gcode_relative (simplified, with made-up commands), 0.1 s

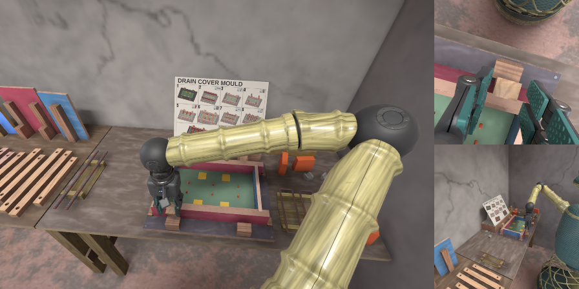R 472 -59 904, -1 0 -100, 7 100 0, 43. Base. Camera 117 -199 1492, 75 -1 -67, 1 -100 3

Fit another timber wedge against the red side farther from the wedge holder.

G91 G1 X0.0 Y0.0 Z0.0 A0.1 B-0.1 C0.0 S42.8
